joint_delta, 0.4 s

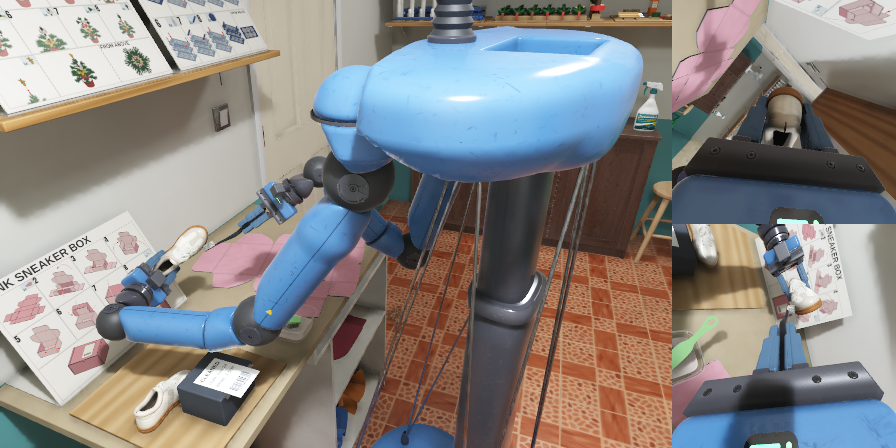R joints -31 9 131 12 -84 107, 489 86 286, 59 60 -54, 65 4 76, 9. L joints 24 27 62 91 -88 -146, 647 222 198, 43 -90 2, 51 26 82, 45. Torso joints 677. Base. Camera -282 793 807, 51 -73 -46, -83 -56 -3

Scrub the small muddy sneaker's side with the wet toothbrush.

R477470439481603499491 L500501499497497495490 B500500500
